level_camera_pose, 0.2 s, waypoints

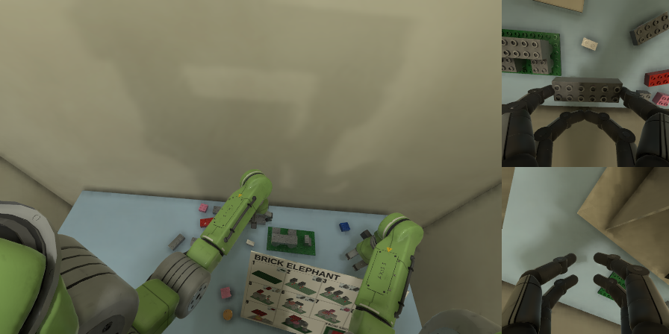R 364 800 193, 0 100 0, -91 0 -41, 24, tips 18 -20 146, 18 20 146, -18 20 146, -18 -19 146. L 11 814 360, -1 100 9, -100 -1 7, 88, tips 18 54 146, 18 -50 146, -18 -7 139, -18 6 139. Base. Camera 929, 0 81 58, 100 0 0
R591700298500600500409500459024t500500500i500500500m500500500r500500500 L503704340499600509400499507088t500500500i500500500m500500500r500500500 B500500500

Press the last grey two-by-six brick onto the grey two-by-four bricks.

Rr500501500 L516704337500600509400499509074t500461494i500554485m500505498r500495498
